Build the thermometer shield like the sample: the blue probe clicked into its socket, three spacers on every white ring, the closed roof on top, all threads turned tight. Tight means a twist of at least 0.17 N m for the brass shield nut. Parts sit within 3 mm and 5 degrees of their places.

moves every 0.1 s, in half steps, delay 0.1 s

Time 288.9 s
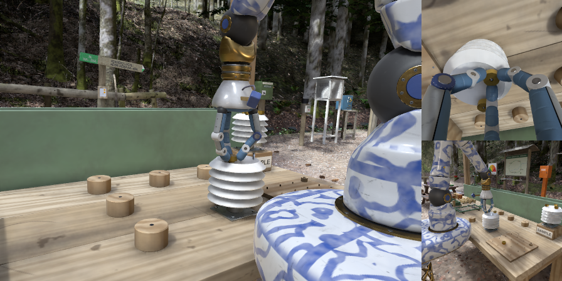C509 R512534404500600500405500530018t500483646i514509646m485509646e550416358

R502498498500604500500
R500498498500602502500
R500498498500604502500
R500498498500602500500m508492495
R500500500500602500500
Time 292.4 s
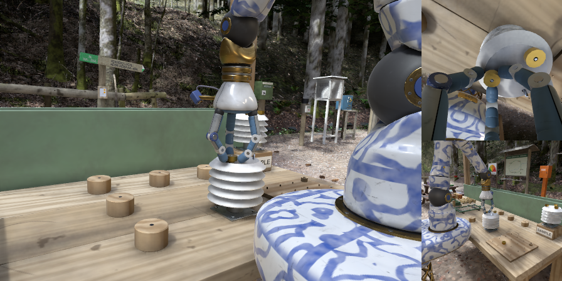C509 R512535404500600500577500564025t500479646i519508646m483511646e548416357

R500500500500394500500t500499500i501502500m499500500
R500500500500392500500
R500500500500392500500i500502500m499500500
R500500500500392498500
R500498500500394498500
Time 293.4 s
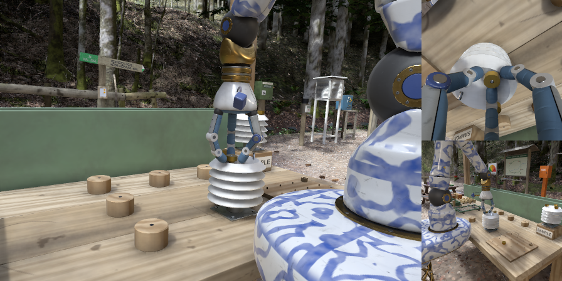C509 R512535404500600500408500540028t500478646i519511646m481511646e550416358

R500500500500438500500
R500500500500476500500
R500500500
hold
Rt500501500i498499500m502499500
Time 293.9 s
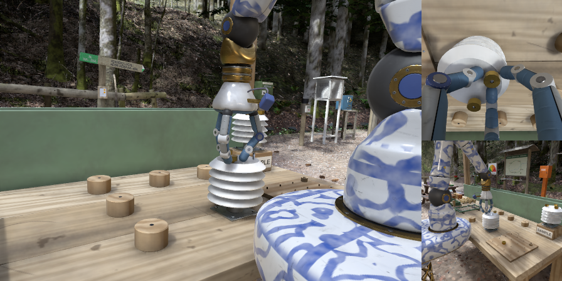C509 R512535404500600500400500492028t500478646i519511646m481511646e550416359

Rt500503500i496498500m504498500
hold
Rt500503501i496498500m504498500
Rt500503501i496498500m504497500
Rt500502500i500500501m499500500
Rt500506497i491495495m510494495
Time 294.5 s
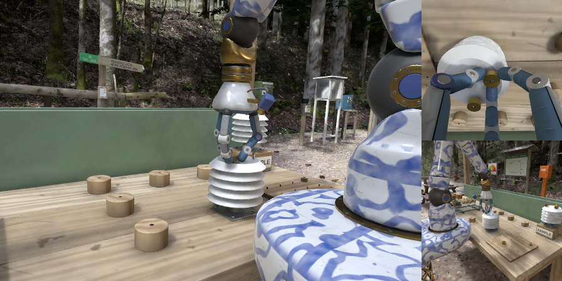C509 R512535404500600500400500493021t500481647i515509647m484509647e550416359

Rt500514492i482489488m519489488
Rt500519489i475486482m526485482
R498498500t500513493i482490489m518490489e492500496
R496498500t500512494i484491490e490502496
R494498500m517491490
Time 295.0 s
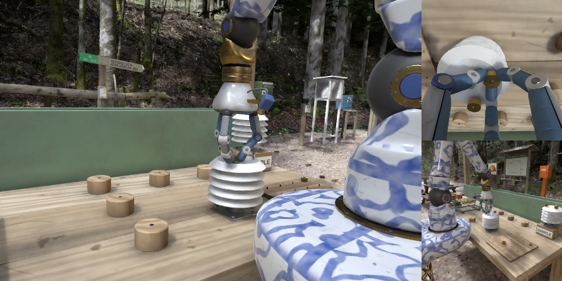C509 R512535404500600500400500493017t500483646i514508646m485508646e550416358

R494498500500504500500t500515493i481491489m520490489
R494498500500516500500t500517491i479490487m522489486
R494498498500528500500t500519490i477489486m524488485
R494498498500532500500
R496498500500534500500i477492486
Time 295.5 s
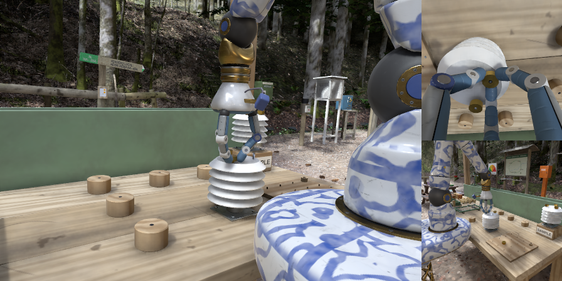C509 R512535404500600500400500504017t500482646i514505645m485508646e549416358

R496498502500536502500
R496498502500536502500
R496498502500534500500i476495487m522485485
R496498502500534500500
R496498502500536502500
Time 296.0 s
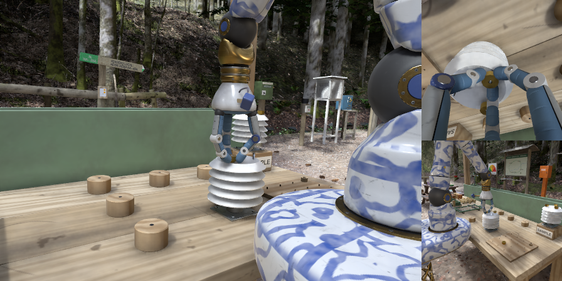C509 R512535404501600500406501535016t500482646i514503645m487509646e548416358

R496498502500536502500i475497487m521484485
R496498504502536500500
R496498504502536500500
R496498504500534500500
R498498504500534502500t500519489i475497486m521483484
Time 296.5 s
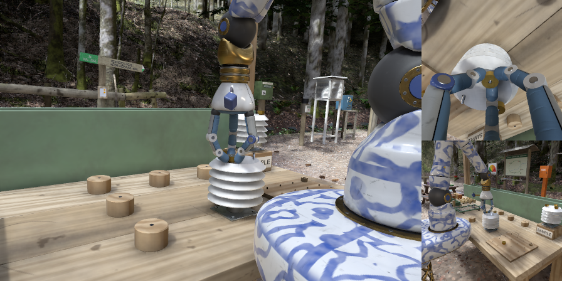C509 R511535404500600500423500564016t500482646i514504645m486509646e548416358

R498498504500536502500
R498498504500534500500
R496498506500522500500t500519490i474499486m520481484
hold
hold
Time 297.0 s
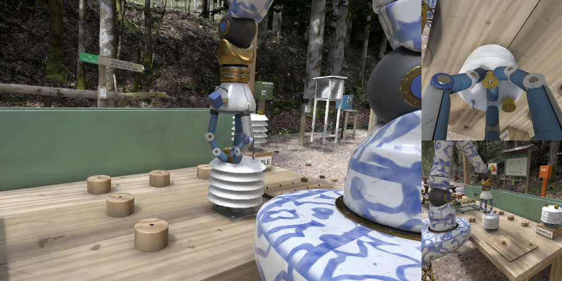C509 R511535404500600499443501582016t500483645i514503645m486509646e548417358

R498498504i474500487
Rm520480484
hold
hold
R498498506502516500500i474501487m520480484
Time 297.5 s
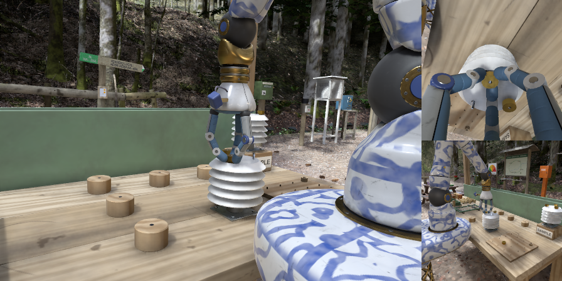C509 R511535404500600499444501583016t500483646i514504645m486509646e548417358

R498498506502532500500
R500498506500538500500
R500498506500536502500i474502487m519479484
R500498506500524502500
hold
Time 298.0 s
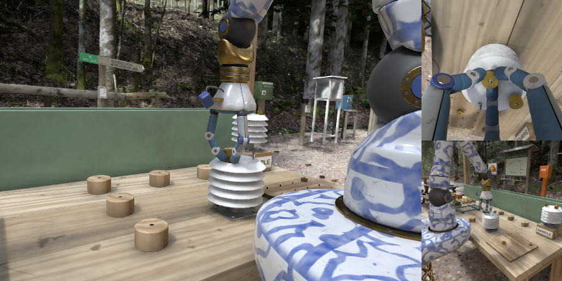C509 R511535404500600500465500594016t500482646i514504645m486509646e547417358

Ri473503487m518478484
hold
hold
R500498504502518500500m520477483
R498498504502532500500i494490495m517479485
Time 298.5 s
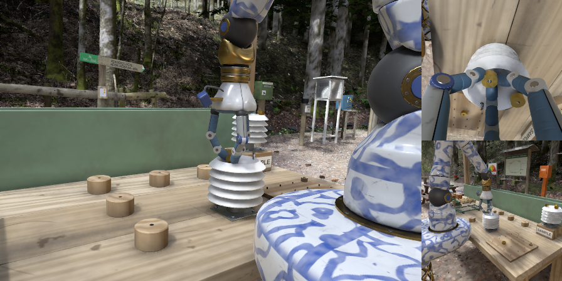C509 R512535405500600499469501595016t500481646i500514642m487507645e547417358

R496498504500538500500i499482494m517482486
R496498502500536500500
R494500502502522502500t500522488i501486497m517489489
Ri503490500m517495491
R492500504500502500500
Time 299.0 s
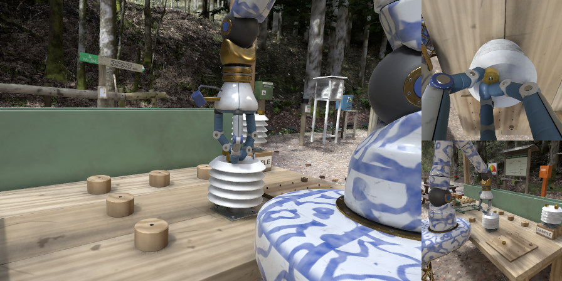C509 R513535405500600500495500600013t500481646i493508635m486497643e548416358

Rt500522487i503489499m517496490
hold
Rt500517491i500495499m513497493
Rt500506498i500497500m505499498
Rt500499500i501500500m499500500
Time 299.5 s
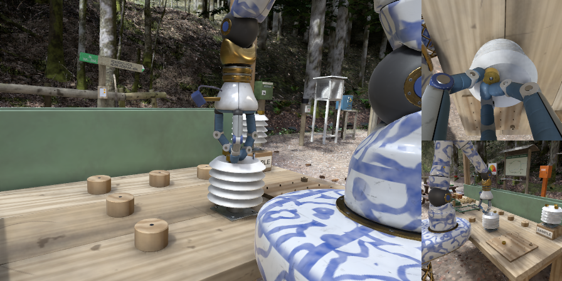C509 R513535405501600500496500600013t500482646i493508636m486498643e547417358

Rt500498500
R494500502i503501501m500501500
Rt500499499i503502501m500502499
Rt500496499i511504504m496506500
Rt500492499i525508508m492512501
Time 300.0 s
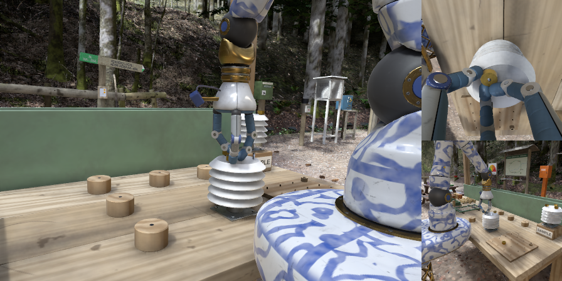C509 R512535405500600500496500600019t500477647i494509635m482499644e547417358

Rt500491500i531510510m491514502
Rt500497501i530505509m495510502
Rt500502501i512500504m499505501
Ri502497501
Ri497497500
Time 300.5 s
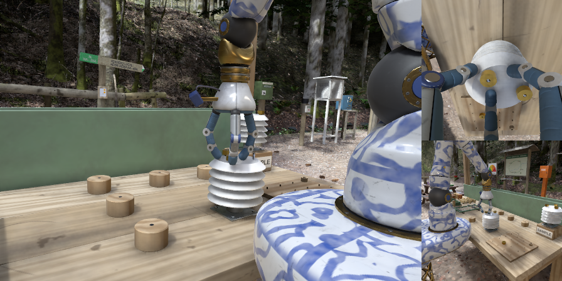C509 R512535405500600500496500600044t500470647i527517647m475513646e547417358

hold
hold
R502500496500498500500t500503500i498499500m502499500
R504500492500492500500t500505500i496498500m504498500
R502498494500484500500t500505500i496497500
